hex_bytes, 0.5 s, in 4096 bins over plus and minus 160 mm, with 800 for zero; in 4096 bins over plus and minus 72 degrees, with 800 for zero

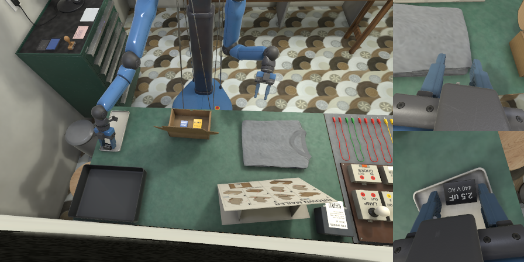R -571 1065 451, -11 90 -42, -97 0 25, 60. L 287 905 638, -24 52 -82, -96 0 28, 40. Base. Camera 1088, -5 90 44, 100 6 0

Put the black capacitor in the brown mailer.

7F880E7FA8008008005C780080080080080080091E800800800
